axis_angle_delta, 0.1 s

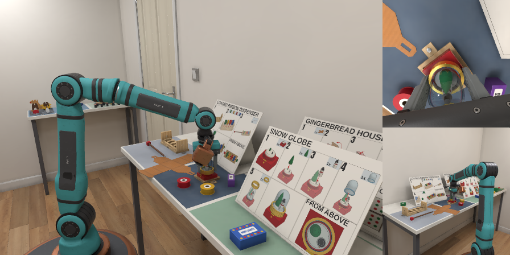R 420 -477 864, 0 0 -100, 67 -74 0, 59. Camera -527 -1125 1366, 77 59 -26, 60 -80 -4

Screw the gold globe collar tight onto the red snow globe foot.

position: 0.0 -0.1 -0.1; rotation: 0.01 0.01 -1.00 33.1; gripper: 5.6
